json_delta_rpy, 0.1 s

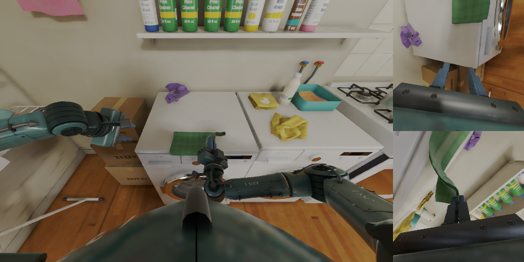R 476 -64 938, 100 -4 -1, 3 81 59, 4. L 458 251 1006, 59 -16 -79, -76 21 -61, 39. Base. Head 0 45. Camera 111 0 1357, 71 0 -71, 0 -100 0

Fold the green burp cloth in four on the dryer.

{"right": {"position": {"x": 0.6, "y": 6.8, "z": 3.1}, "rotation": {"roll": -4.3, "pitch": 0.4, "yaw": 0.2}, "grip": 0.05}}
